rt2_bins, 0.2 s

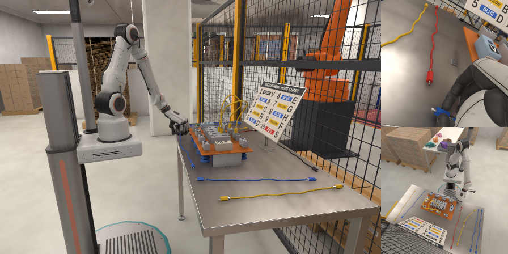R 468 212 890, 4 7 -100, 88 -48 1, 0, tips 25 51 154, 26 81 156, 9 62 99, -14 58 88, -31 56 80. Base. Camera 87 -1170 1368, 30 91 -28, 95 -32 -1

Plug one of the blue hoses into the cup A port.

0 127 127 141 121 130 134 255 128 130 128 129 126 127 128 128 128 128 128 128 128 128 128 128 128 128
